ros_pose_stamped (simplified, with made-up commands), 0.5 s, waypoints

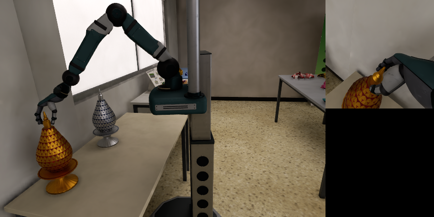R 632 213 353, 5 31 -95, 100 -7 3, 45, tips 15 17 124, 24 77 126, 6 76 125. Base. Camera -9 1052 677, 10 -94 -31, -99 -8 -6
pose: {position: {x: 0.6318, y: 0.2133, z: 0.3534}, orientation: {x: -0.720, y: -0.676, z: -0.124, w: 0.096}}
gripper: {position: 0.0448}
thumb: {thumb_x: 0.0148, thumb_y: 0.0167, thumb_z: 0.1242}
index: {index_x: 0.0237, index_y: 0.0765, index_z: 0.1259}
middle: {middle_x: 0.0064, middle_y: 0.0764, middle_z: 0.1254}
base: {forward: 0.0000, left: 0.0000, turn_left: 0.000}

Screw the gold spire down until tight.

pose: {position: {x: 0.6321, y: 0.2144, z: 0.3533}, orientation: {x: -0.643, y: -0.764, z: -0.041, w: 0.045}}
gripper: {position: 0.0441}
thumb: {thumb_x: 0.0148, thumb_y: 0.0166, thumb_z: 0.1244}
index: {index_x: 0.0237, index_y: 0.0759, index_z: 0.1259}
middle: {middle_x: 0.0060, middle_y: 0.0769, middle_z: 0.1255}
